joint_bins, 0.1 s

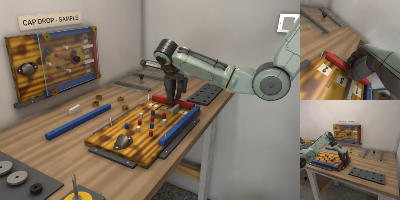R joints -46 16 90 -40 -104 83, 522 275 47, 3 0 -100, 68 -73 2, 11, tips 20 42 148, 31 73 150, 7 71 149, -14 51 67. Torso joints 741. Base. Camera -375 684 455, 87 -30 -39, -32 -95 0

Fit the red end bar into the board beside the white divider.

128 128 127 128 129 128 0 128 128 128 128 128 128 128 128 128 128 128 128 128 128 128 128
